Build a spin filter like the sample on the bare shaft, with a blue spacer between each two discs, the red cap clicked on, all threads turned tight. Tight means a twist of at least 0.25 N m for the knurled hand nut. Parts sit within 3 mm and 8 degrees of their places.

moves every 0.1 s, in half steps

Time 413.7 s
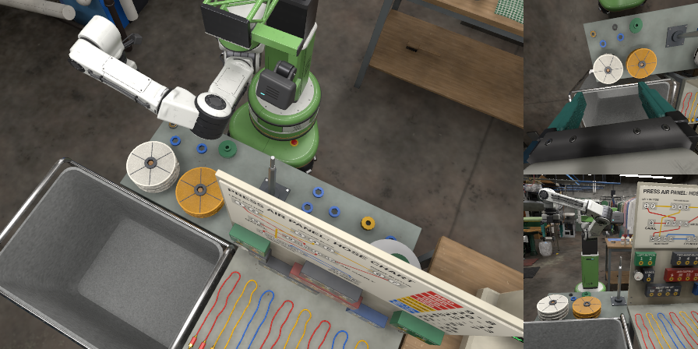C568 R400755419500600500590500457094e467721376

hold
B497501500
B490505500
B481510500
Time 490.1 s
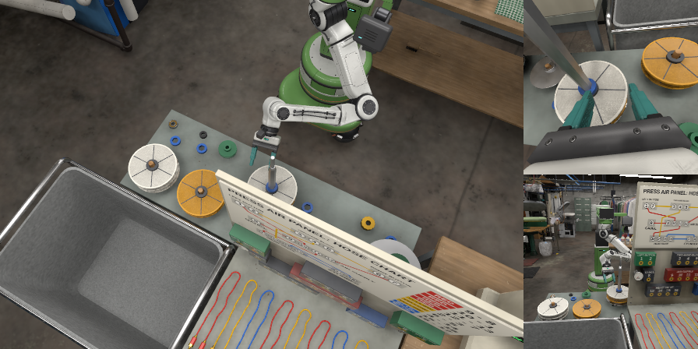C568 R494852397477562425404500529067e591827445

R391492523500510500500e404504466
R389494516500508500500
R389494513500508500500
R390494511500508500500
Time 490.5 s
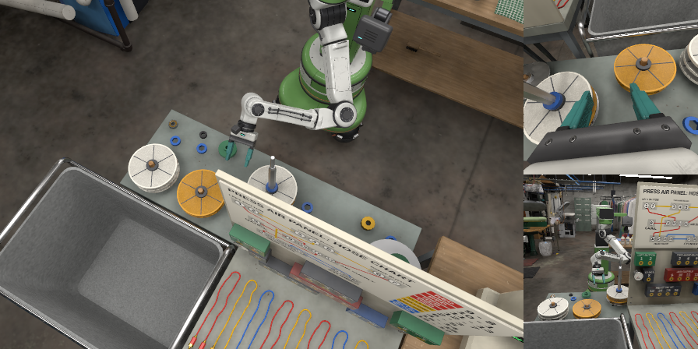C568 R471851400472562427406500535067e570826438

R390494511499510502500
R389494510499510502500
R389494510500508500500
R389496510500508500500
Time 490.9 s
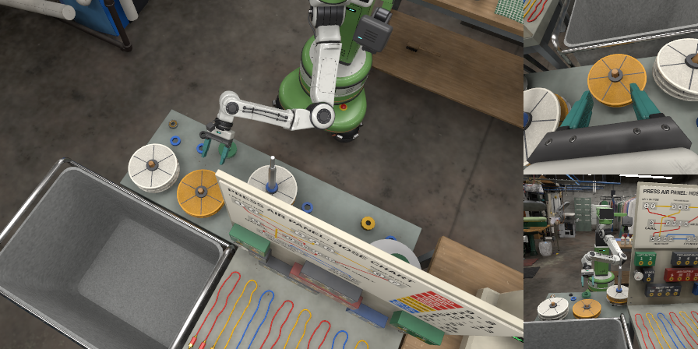C568 R447850403468562428409500541067e549823435

R389496510499508502500
R390496509499510502500
R388496507499510502500
R390496506499510502500
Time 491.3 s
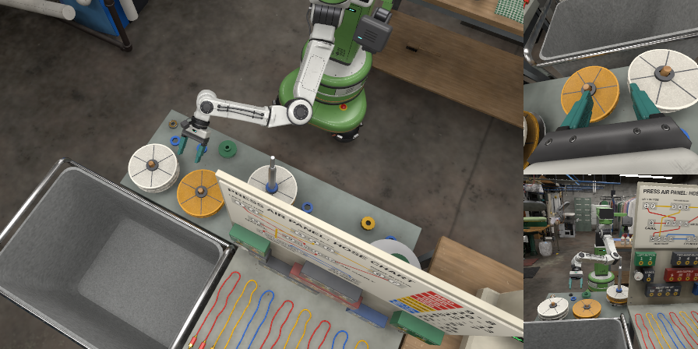C568 R424850405464562430411500546067e529818437

R388500507500510500500
R390502506500510500500
R393510506499510502500
R399518501499510502500
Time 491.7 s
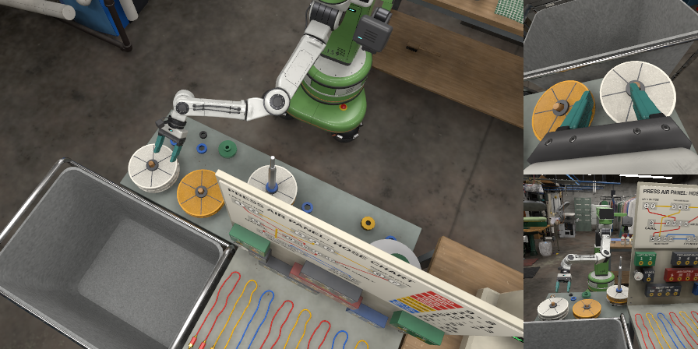C568 R400851406459562433415500552067e508811445

R412526498499510502500
R437526495
R464522494499504502500
R484510495500504500500
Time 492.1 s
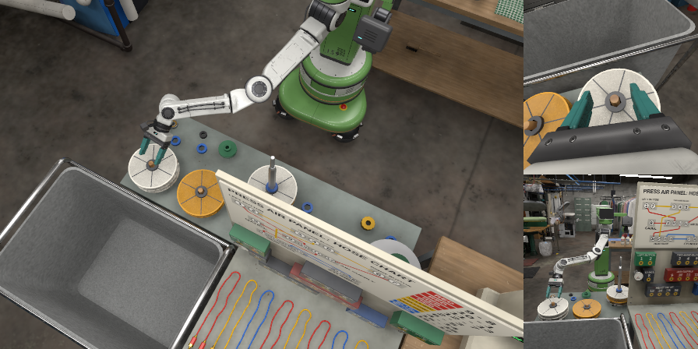C568 R386856406456562435417500556067e494807455

R498504496500502500500
hold
R501500498
hold
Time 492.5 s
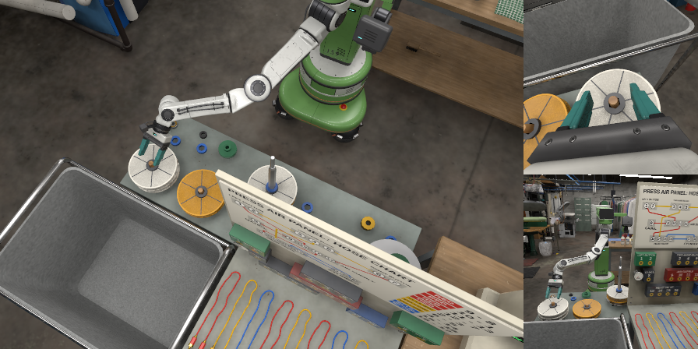C568 R386857406455562435418500557067e494807455

hold
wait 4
R498506499
R497516497
R497528495500498500500
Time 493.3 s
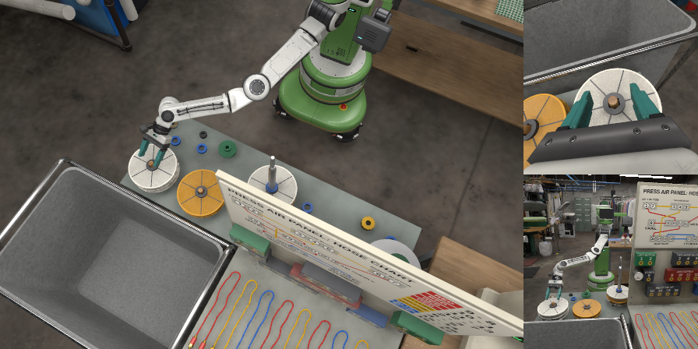C568 R385859405456562435417500557067e493807456

R496538492
R497542495500498500500
R497538497500498500460
R498526499500500500460
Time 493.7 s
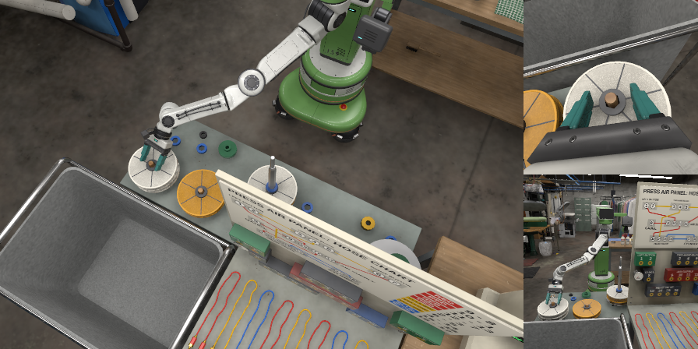C568 R384868404457562434417500555067e488807461

R500514500500500500460
hold
hold
R501500498500500500460
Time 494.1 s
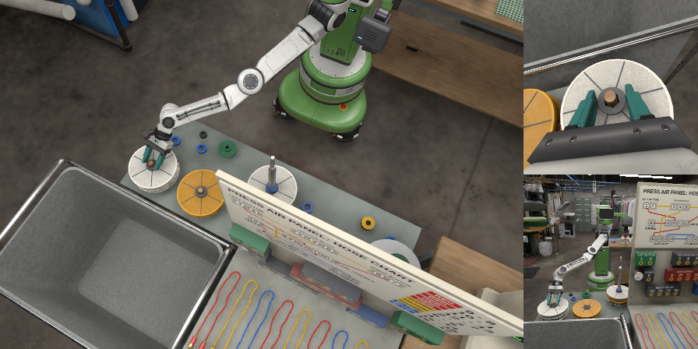C568 R384869404457562434417500555050e487807463

R500500500500500500460
R500500500500500500490
R500500500500500500490
R500500500500500500490
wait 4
R500490500
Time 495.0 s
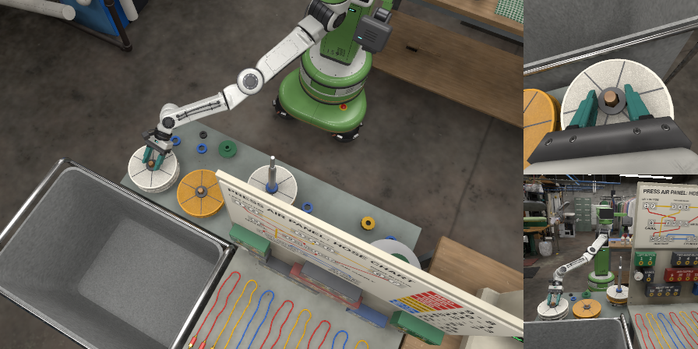C568 R384869404457562434417500555049e487807463

R502476501
R501452498
R503434500
R513420497
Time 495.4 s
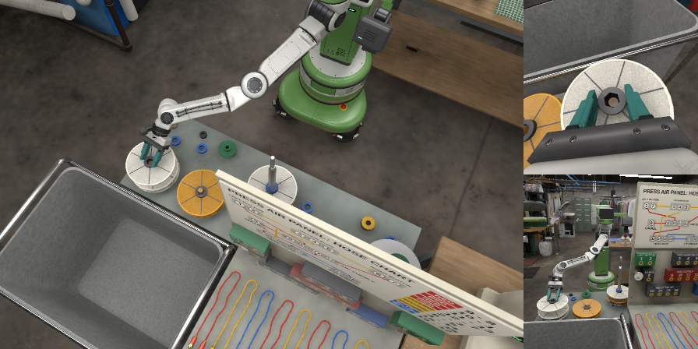C568 R385858404457562434417500555049e491806458

R527414496
R546412488
R561414485
R575420484
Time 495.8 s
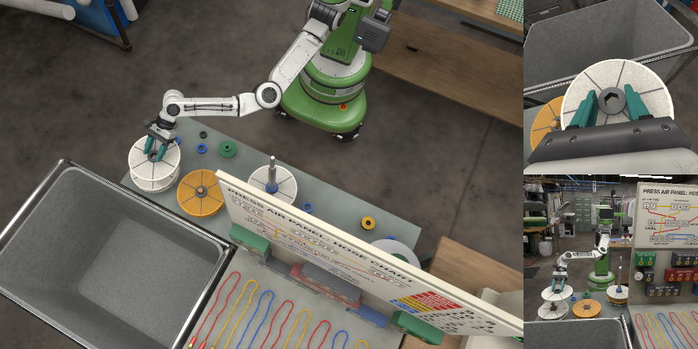C568 R395840402456562434417500555049e503805446

R581424483
R586428480
R588430481
R589434479
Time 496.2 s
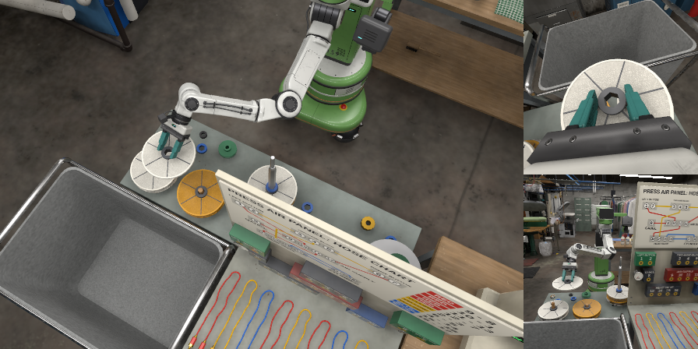C568 R413826398456562434417500555049e519804435

R589434479e579482463
R589434479e578480468
R590434481e577480472
R589434479
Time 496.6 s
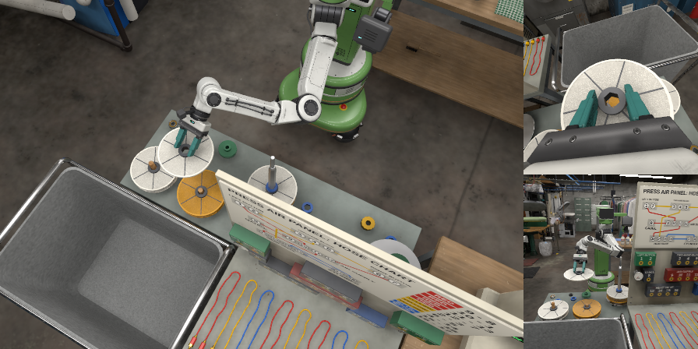C568 R432812394456562434417500555049e536801428

R589434479
R589434479
R590434481
R592434479
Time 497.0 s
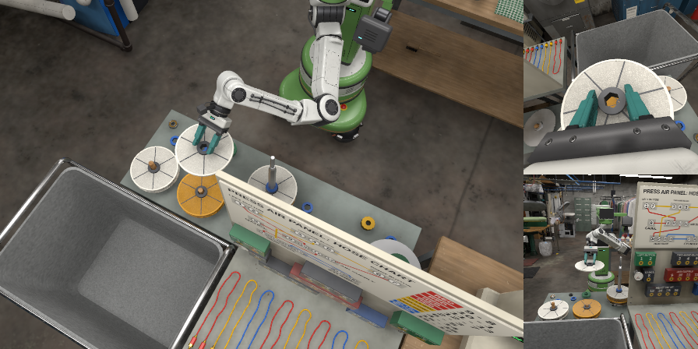C568 R451799390456562434417500555049e551796425

R592436479
R594438479
R594442479
R597450478
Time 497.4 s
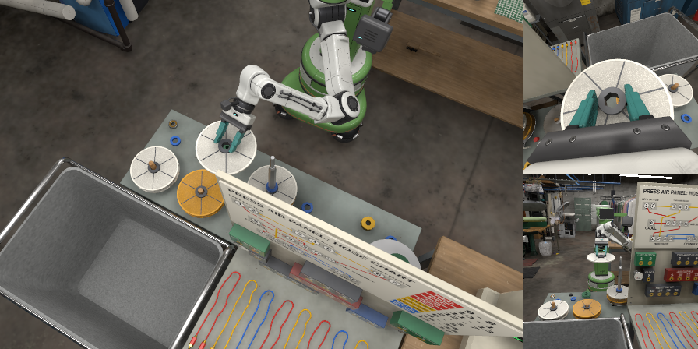C568 R471786386456562434417500555049e567792424

R600460478
R606474478
R606488478
R603500478
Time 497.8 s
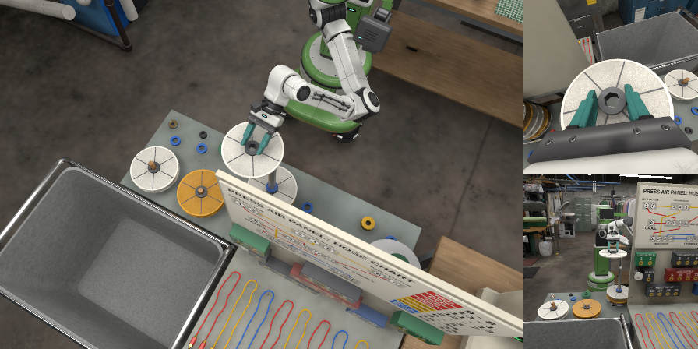C568 R493782381456562434417500555049e584793428

R593510480
R571512485
R543510491
R519504495
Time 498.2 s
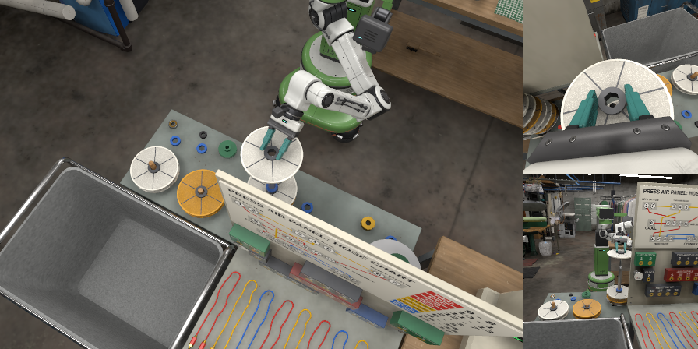C568 R506784378456562434417500555049e595798433

hold
hold
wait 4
R502508501
R502524501
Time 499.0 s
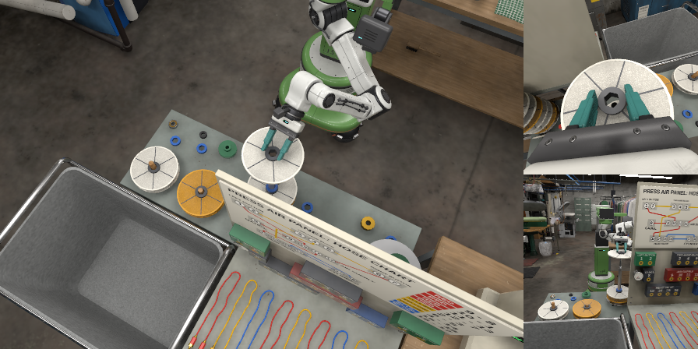C568 R506785378457562434417500555049e596798433

R502552501
R500576503
R500590500
R500592500
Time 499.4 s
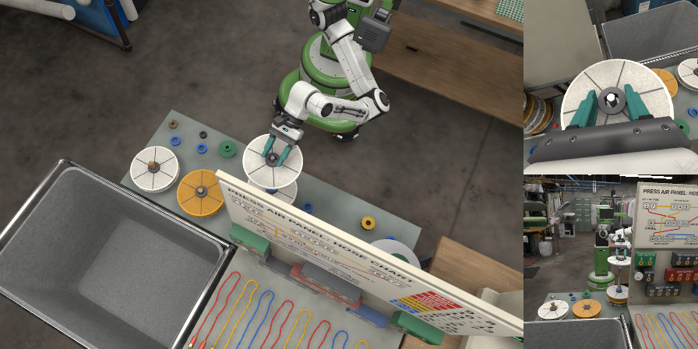C568 R506800378457562434417500555049e597809438

R502580501
R500566503
R499568502
R500582500
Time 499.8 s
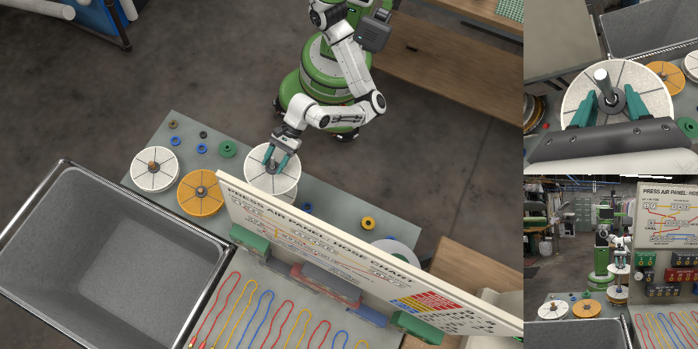C568 R506816378456562434417500555049e598821445

R500596500e519536536
R500606500e533514532
R500610500e535504526
R501610498e524512525
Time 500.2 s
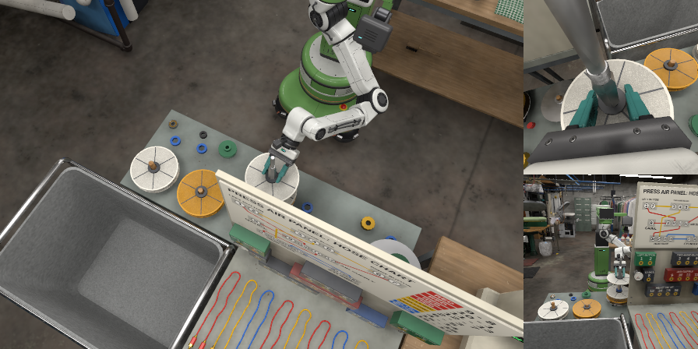C568 R506838378457562434417500555049e603826451

R502596501e510524526
R502578501e506516518
R500550500e508500506
R500526500e508488496
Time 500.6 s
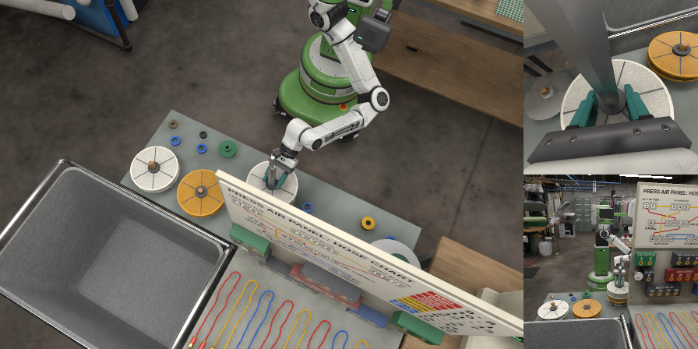C568 R506855378457562434417500555049e605828455

R500508500e505490497
Re503498500
hold
hold
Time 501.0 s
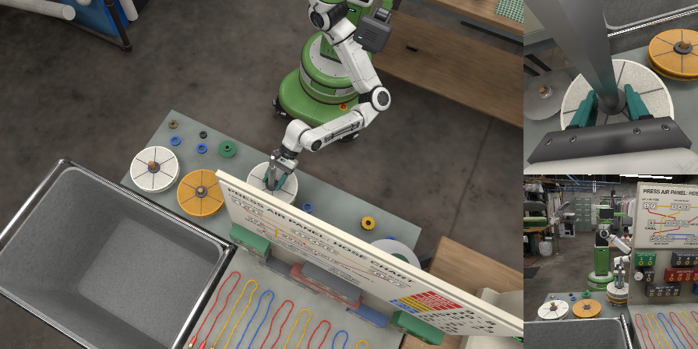C568 R506856378456562434417500555049e606827454

hold
R500500500500500500513
hold
hold
hold
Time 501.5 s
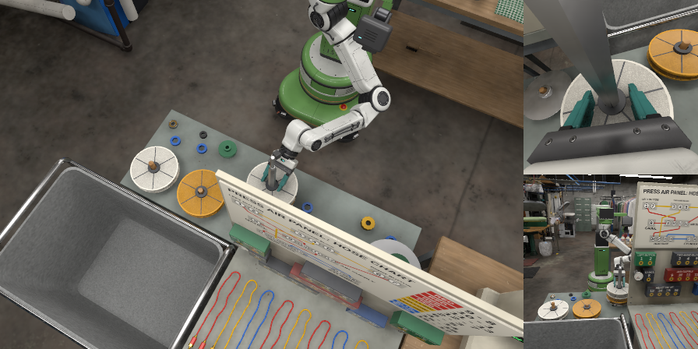C568 R506856378456561434417500555062e606827454

hold
hold
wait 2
R504494508
R509488518
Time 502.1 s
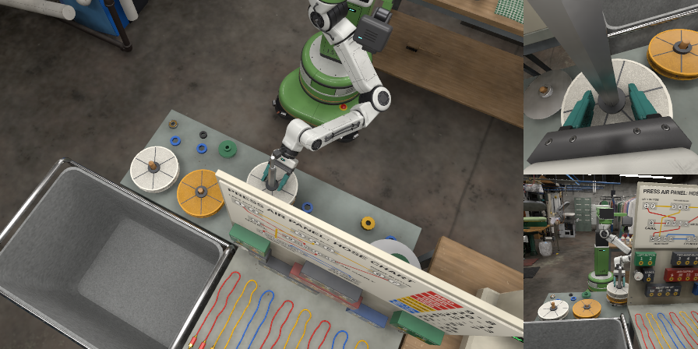C568 R507855379456561434417500555062e606827455

R515476533
R517468549500498500500
R501468568500494500500
R478478578500492500500
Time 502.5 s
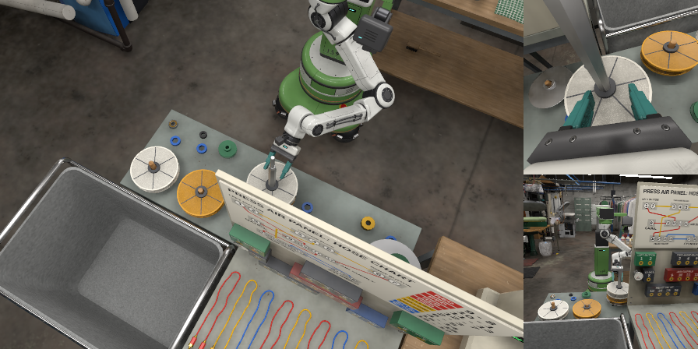C568 R508849391458561433415500553062e610828458

R448492576500488500500
R428500570500484500500e421546480
R414508562500482500500e399548475
R409514555500482500500e389542475
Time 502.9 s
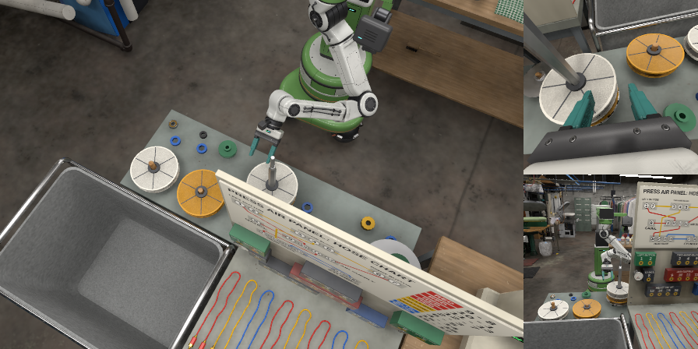C568 R493850405466561429410500543062e596836456

R406518552500484500500e387536478
R406522550500486500500e385530484
R407526548500486500500e384526491
R407528548500486500500e384520496
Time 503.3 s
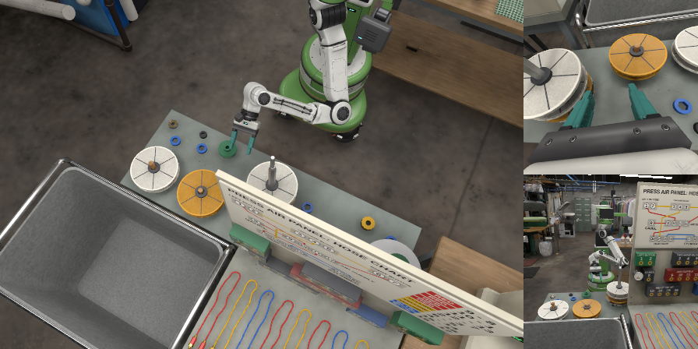C568 R473855415474562426406499533062e572843452

R407528548498486499500e385514502
R408530547498486499500
R409532545500486500500
R408534544500486500500
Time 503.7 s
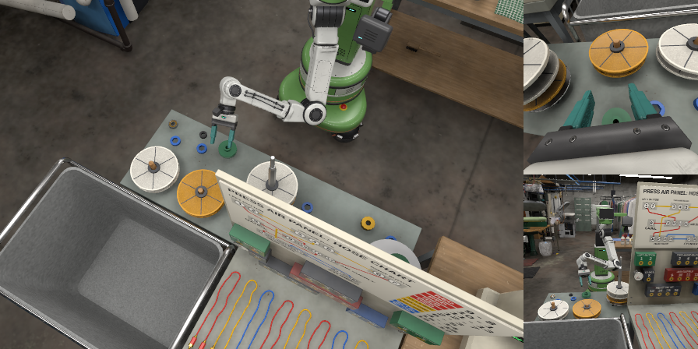C568 R454862424482562423403500523062e548845453

R409536542499484502500
R410542541499484502500
R418548534500484500500
R430552526500486500500
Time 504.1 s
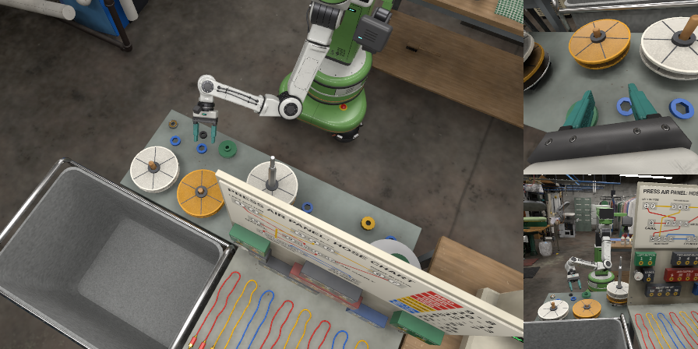C568 R436871432492562422401501511062e525843459

R452544515500490500500
R472532506499494502500
R487516500500496503500
hold
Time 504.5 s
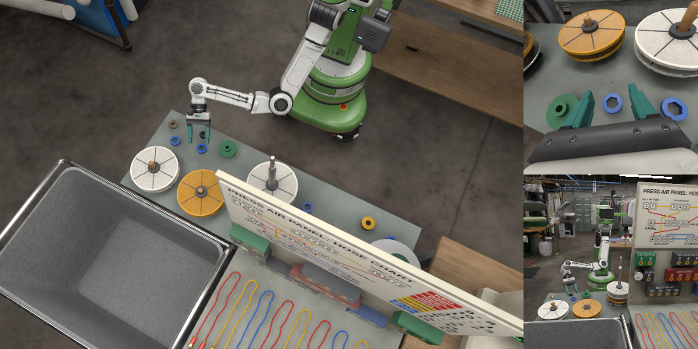C568 R431877434496561421400500505062e517842464

hold
hold
hold
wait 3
R501506498500496500500
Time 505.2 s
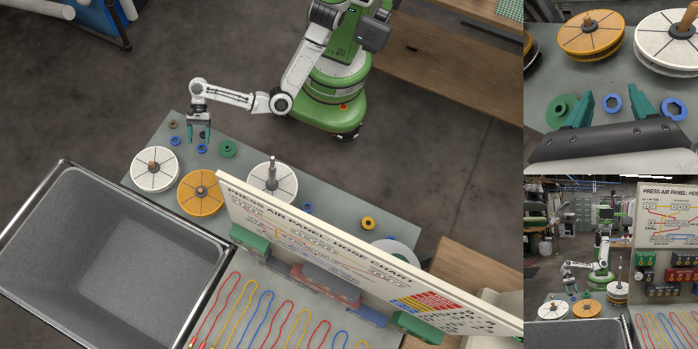C568 R431877434495561421400500506062e517842464

R504514495500492500500
R506528492500486500500
R506538492500482500500
R505540494500484500500
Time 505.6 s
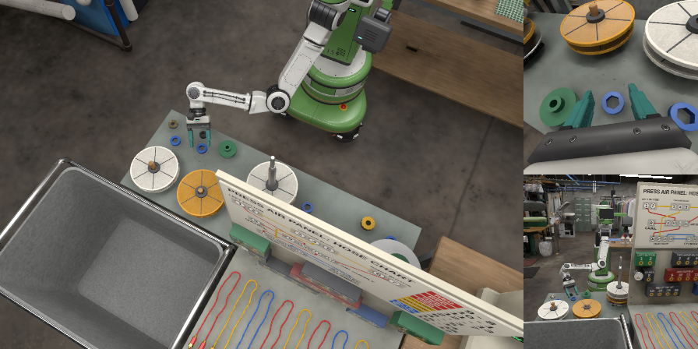C568 R432884432504562421400500495062e514842466

R504536495500490500460
R503528497500496500460
R500518500500498500460
hold
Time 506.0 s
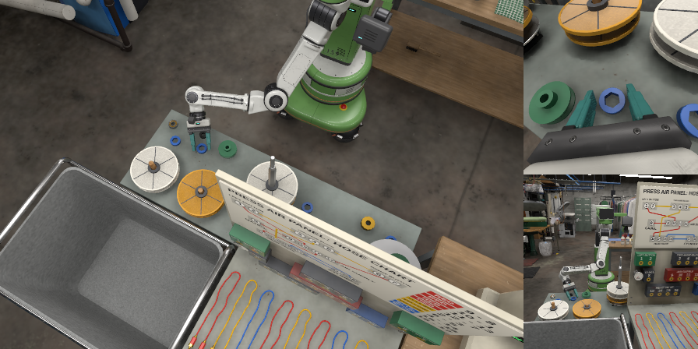C568 R432889432507561421400500491051e512842468

R499500502500500500460
R500498500500500500460
R500500500500500500490
R500500500500500500490
R500500500500500500490
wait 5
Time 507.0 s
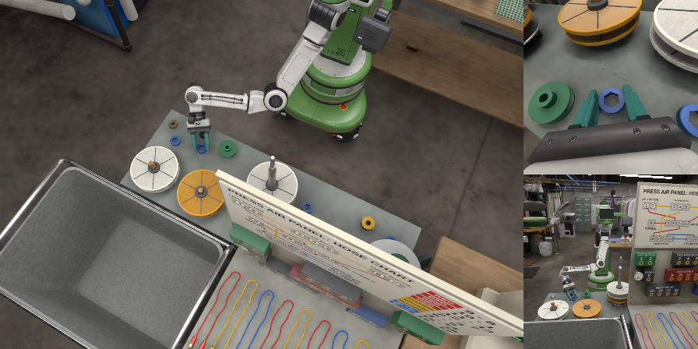C568 R432889432507561421400500491044e512842468

R503488500500502500500
R504472498
R512446492500504500500
R520424485500508500500
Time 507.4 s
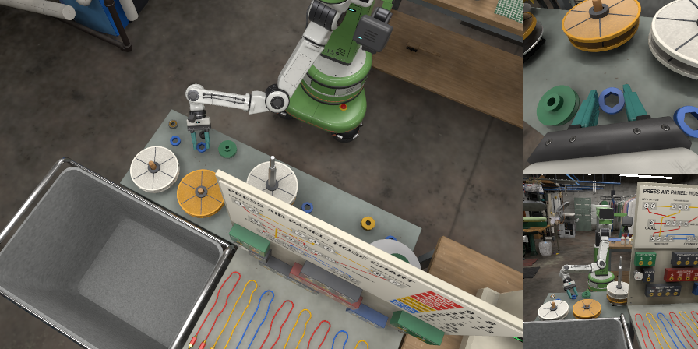C568 R433883431505561421400500493044e514842466

R531410474500510500500
R541406469500512500500
R550408463500512500500
R554410462498510499500
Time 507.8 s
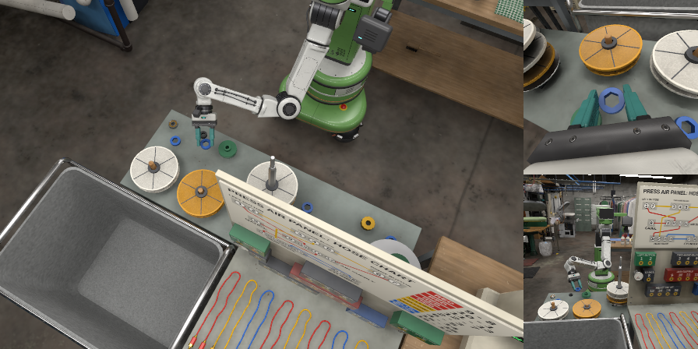C568 R441864425498562421400499502044e525840457

R556412460498510499500
R556412460500510497500
R557414459501510498500
R557414459500512500500
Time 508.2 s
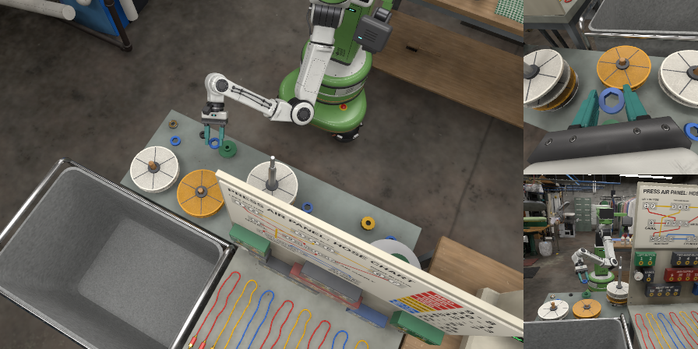C568 R453846417492562422401500510044e536836448

R557416459500512500500
R557414459500510500500
R557416459500510500500
R557416459500512500500
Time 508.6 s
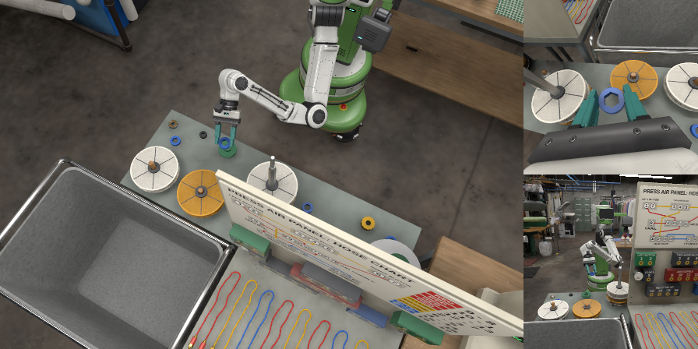C568 R465828408485562423402500519044e547830440

R558416457500512500500
R560416458500510500500e545468477
R560416458500510500500
R558416457500512500500
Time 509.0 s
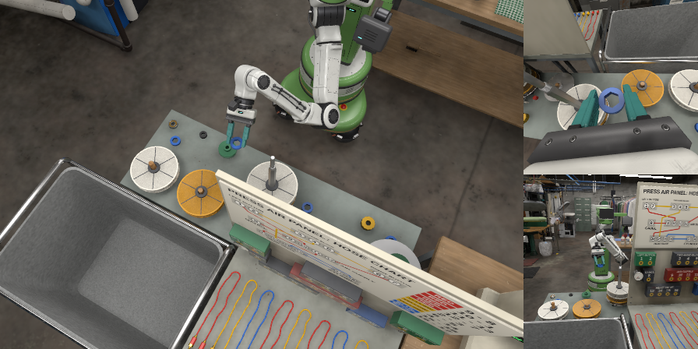C568 R477810399479562424404500527044e557823435

R559418455500512500500e557446474
R562422455500512500500e577426472
R566428453500512500500e597412476
R570440451500514500500e600428491
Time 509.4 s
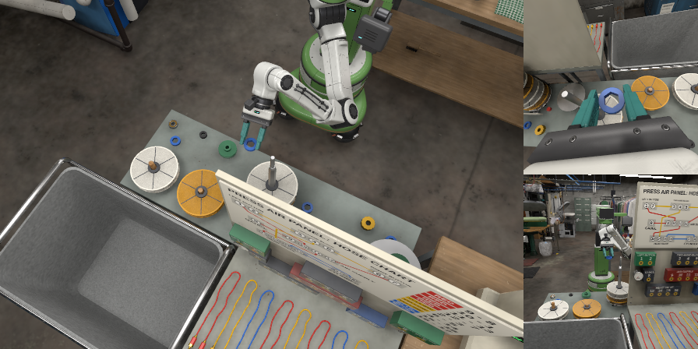C568 R490794389473562426406500535044e573808429

R573460448500514500500
R572480450500514500500
R554496462499510502500
R536504475499506502500
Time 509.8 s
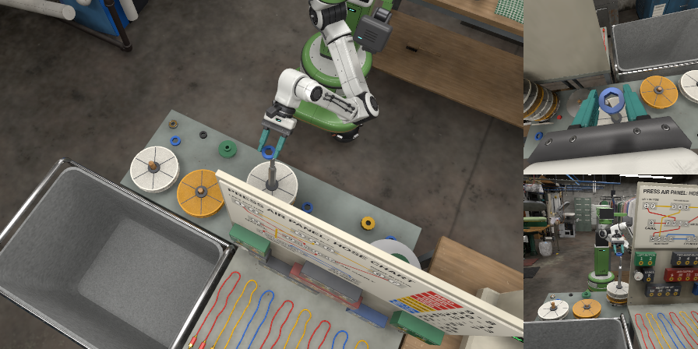C568 R504788379466561429410500544044e588805432

R516504487
hold
hold
hold
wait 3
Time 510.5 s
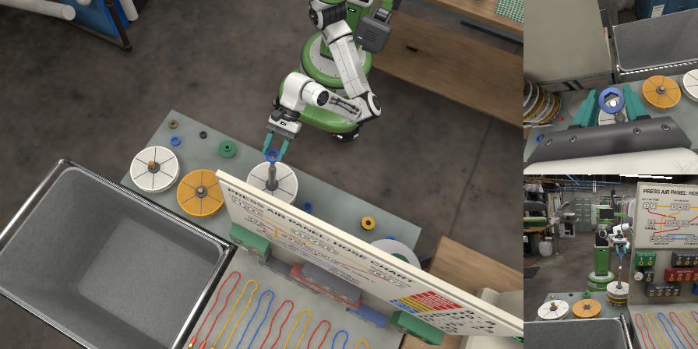C568 R507789378465561429411500545044e589806433

R500510503
R500524503
R500548500500502500500
R500570500
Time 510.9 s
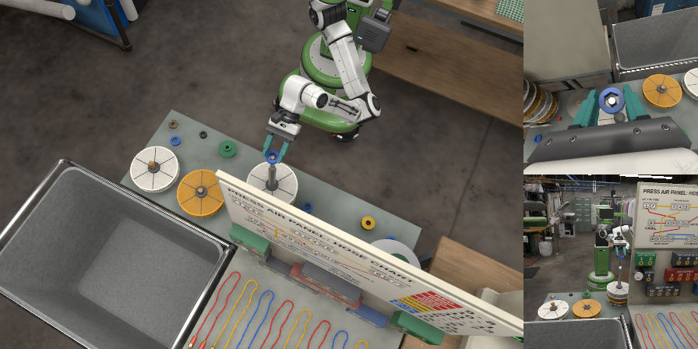C568 R506794378464561429411500545044e590810435

R500584500
R499588502
R500576500
R500562500
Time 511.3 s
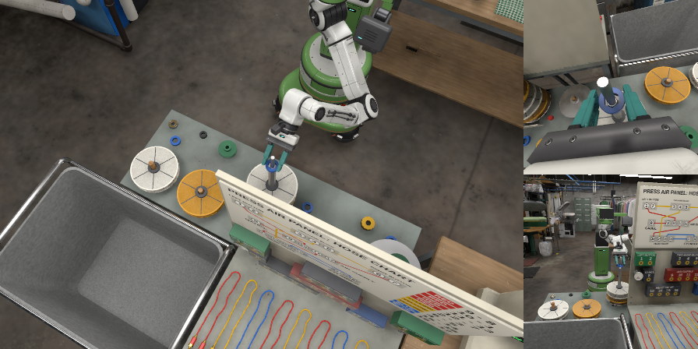C568 R506812378464561429411500545044e592823443

R502560501
R502570501
R500586500
R500596500e514540543
